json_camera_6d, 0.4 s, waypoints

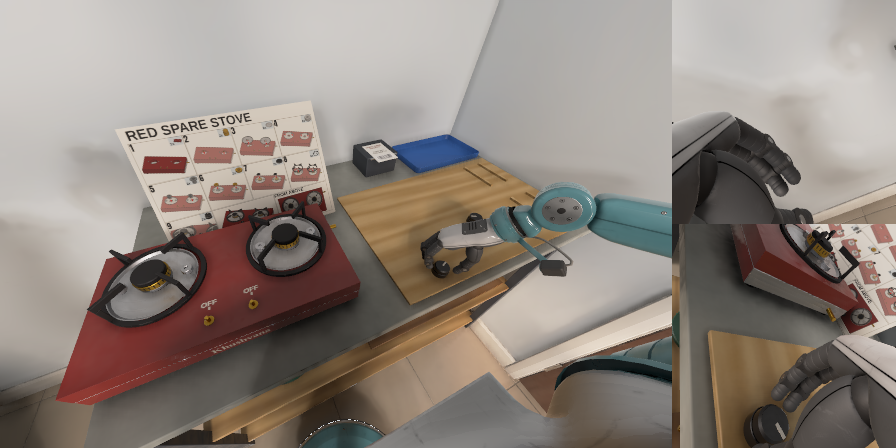R 239 91 496, 0 70 72, -93 -26 25, 41, tips 15 19 124, 23 75 125, 7 75 125. L -651 100 278, 0 69 72, 65 55 -53, 22, tips 15 -28 124, 23 -65 125, 7 -65 125. Base. Head -23 46. Camera 1276, 0 -70 -72
{"right": {"position": [0.239, 0.091, 0.496], "rotation": [-0.362, 0.667, -0.651, -0.932, -0.261, 0.250], "gripper": 0.041, "thumb": [0.015, 0.019, 0.124], "index": [0.023, 0.075, 0.125], "middle": [0.007, 0.075, 0.125]}, "left": {"position": [-0.651, 0.100, 0.278], "rotation": [0.759, -0.469, 0.452, 0.651, 0.546, -0.527], "gripper": 0.022, "thumb": [0.015, -0.028, 0.124], "index": [0.023, -0.065, 0.125], "middle": [0.007, -0.065, 0.125]}, "base": [0.000, 0.000, 0.000], "head": [-0.398, 0.799]}

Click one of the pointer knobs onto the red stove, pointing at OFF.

{"right": {"position": [0.239, 0.095, 0.501], "rotation": [-0.362, 0.668, -0.650, -0.932, -0.262, 0.249], "gripper": 0.041, "thumb": [0.015, 0.019, 0.124], "index": [0.023, 0.074, 0.125], "middle": [0.007, 0.075, 0.126]}, "left": {"position": [-0.651, 0.100, 0.278], "rotation": [0.759, -0.469, 0.452, 0.651, 0.546, -0.527], "gripper": 0.022, "thumb": [0.016, -0.029, 0.124], "index": [0.023, -0.066, 0.125], "middle": [0.007, -0.065, 0.125]}, "base": [0.000, 0.000, 0.000], "head": [-0.396, 0.800]}
